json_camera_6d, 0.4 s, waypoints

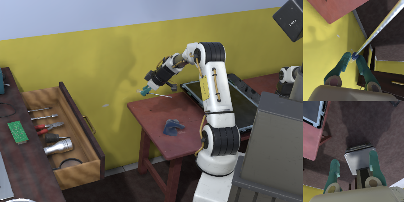R 495 65 1711, -9 82 56, 94 25 -22, 72. L -27 -43 1845, -56 50 66, -31 61 -73, 13. Camera 1226, 9 -82 -56
{"right": {"position": [0.495, 0.065, 1.711], "rotation": [0.321, -0.509, 0.799, 0.943, 0.248, -0.221], "gripper": 0.072}, "left": {"position": [-0.027, -0.043, 1.845], "rotation": [0.765, 0.617, 0.182, -0.314, 0.606, -0.731], "gripper": 0.013}}

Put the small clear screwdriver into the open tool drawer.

{"right": {"position": [0.495, 0.065, 1.711], "rotation": [0.321, -0.510, 0.798, 0.943, 0.249, -0.221], "gripper": 0.072}, "left": {"position": [-0.119, -0.065, 1.727], "rotation": [0.831, 0.444, 0.335, -0.064, 0.674, -0.736], "gripper": 0.000}}
